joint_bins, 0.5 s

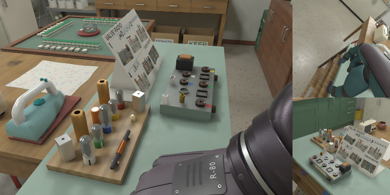R joints -81 44 -44 87 2 32 50, 480 415 266, 0 0 -100, 100 4 0, 39, tips 15 9 125, 15 82 125, 6 44 74, -10 40 66, -21 39 60. Torso joints 755. Base. Camera 476 513 525, 21 -80 -56, -97 -24 -1

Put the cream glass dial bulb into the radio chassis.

189 106 159 164 127 80 76 52 128 134 127 128 119 127 128 128 128 128 128 128 128 128 128 128 128 128 128
